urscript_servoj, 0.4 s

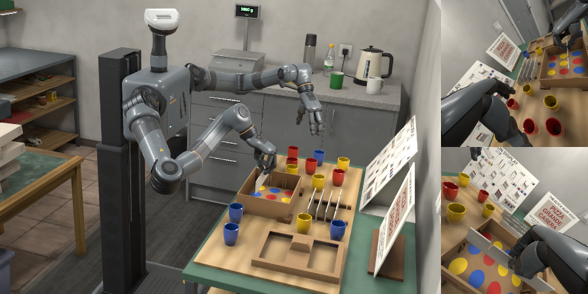R joints 38 48 -47 135 27 -98 71, 500 -89 132, 3 -1 -100, 100 0 3, 0, tips 16 40 122, 24 53 125, 6 53 124, -13 42 57. L joints 45 65 -25 110 83 -75 0, 595 206 212, -1 0 -100, -70 72 1, 96, tips 17 13 122, 29 -106 123, 6 -107 125, -13 -40 67. Torso joints 635. Base. Camera 824 -1721 878, -27 89 -37, 95 31 5
servoj([0.6614, 0.8404, -0.8211, 2.3538, 0.4682, -1.7039, 1.2343]) # right
rq_move(255) # right
set_thumb([0.016, 0.040, 0.122]) # right
set_index([0.024, 0.053, 0.125]) # right
set_middle([0.006, 0.053, 0.124]) # right
set_ring([-0.013, 0.042, 0.057]) # right
servoj([0.7828, 1.1276, -0.4393, 1.9128, 1.4506, -1.3176, -0.0085]) # left
rq_move(0) # left
set_thumb([0.017, 0.013, 0.122]) # left
set_index([0.029, -0.106, 0.123]) # left
set_middle([0.006, -0.107, 0.125]) # left
set_ring([-0.013, -0.040, 0.067]) # left
set_torso([0.635])
set_base([0.000, 0.000, 0.0000])

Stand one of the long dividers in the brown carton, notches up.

servoj([0.6559, 0.8321, -0.8401, 2.3412, 0.4531, -1.6945, 1.2381]) # right
set_thumb([0.023, 0.072, 0.105]) # right
set_index([0.022, 0.033, 0.115]) # right
set_middle([0.006, 0.039, 0.116]) # right
set_base([0.000, 0.000, 0.0001])
